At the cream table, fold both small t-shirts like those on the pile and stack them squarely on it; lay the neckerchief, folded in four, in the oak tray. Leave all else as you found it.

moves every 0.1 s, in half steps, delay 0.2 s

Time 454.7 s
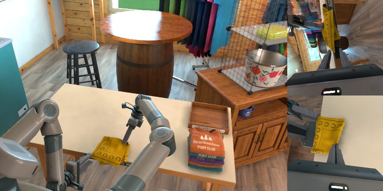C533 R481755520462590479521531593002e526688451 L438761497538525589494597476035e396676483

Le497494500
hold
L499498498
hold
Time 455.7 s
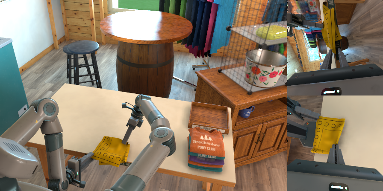C533 R481755520462590479521531593002e526687451 L439761500538525589494597475014e396674483

L498492501500500500493
L498494501500500500495
hold
hold
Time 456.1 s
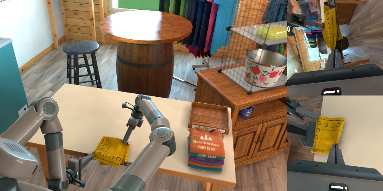C533 R481755520462590479521531593002e526687451 L440760500538526589494597475002e396672482

hold
L499498498
hold
hold
hold
R498498497500500500511
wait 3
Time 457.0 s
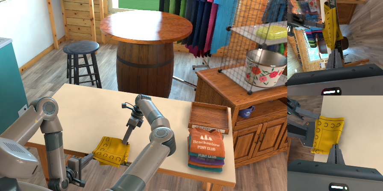C533 R481755520462590479521531593008e526687451 L440760500538526589494597475002e396672482

R497496500500500500508
R498494501
R500492503 L497496500
R500490503502500499500 L497492500497500500500
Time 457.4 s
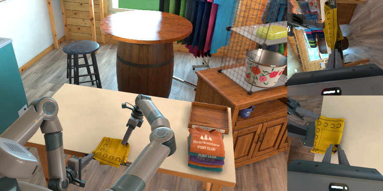C533 R481755520462590479521531593021e526687451 L440760500538526589494597475002e396672482

R503486500503500498504 L497484500494500499500
R509480498506500498500 L498476501491500502500
R519472495510500503505 L499466506485500504500
R529462492515502506500 L499456508475498507500
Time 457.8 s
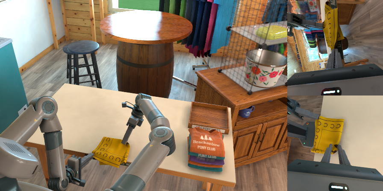C533 R481754520463590479521530593025e526687451 L439759500538527589494596473002e395670482

R543450487519504511505 L500444513466498509500e388402499
R553440484520504512500 L499434516462498509500e354412504
R553434484519504515505 L498428517462498509500e352420498
R543434487517504515500 L498424520462498509500
